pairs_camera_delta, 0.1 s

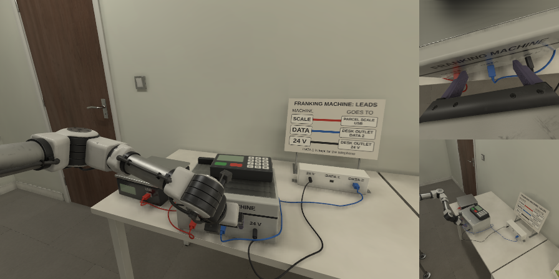R 32 230 552, 20 56 81, 96 5 -27, 100. Base. Camera 455, -2 -96 -30

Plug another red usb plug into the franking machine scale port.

position x=+4 y=-4 z=+12 rotation rx=+0.0 ry=+0.0 rz=+0.0 | base forward=+0 left=+0 turn_left=+0.0
